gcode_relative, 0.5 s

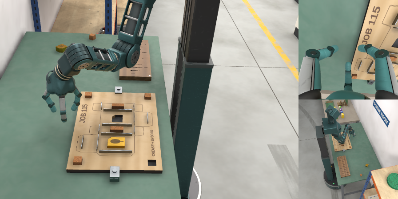R 372 299 79, 0 0 -100, -94 35 0, 59, tips 0 -38 152, 33 19 153, -33 19 153. Base. Camera 170 1274 853, -7 -80 -59, -100 5 6

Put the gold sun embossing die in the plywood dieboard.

G91 G1 X40.1 Y-142.2 Z0.7 A-0.1 B-0.1 C-21.1 S59.1
